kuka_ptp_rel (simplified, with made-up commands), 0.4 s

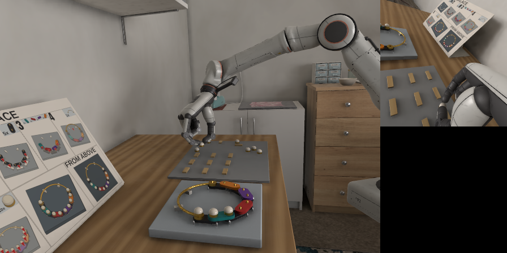R joints 42 30 79 19 78 -95, 617 -301 54, -6 19 -98, 95 32 0, 2, tips 24 49 155, 26 81 157, 9 64 89, -14 60 80, -31 59 72. Torso joints 343. Base. Camera 812 626 334, -17 -96 -22, -98 18 -6

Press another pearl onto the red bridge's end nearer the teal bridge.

PTP_REL {A1 -8.56, A2 -6.44, A3 7.50, A4 0.03, A5 0.93, A6 -2.97}
GRIP(0.0)
SET_ring({ring_x -0.8, ring_y 1.5, ring_z -0.8})
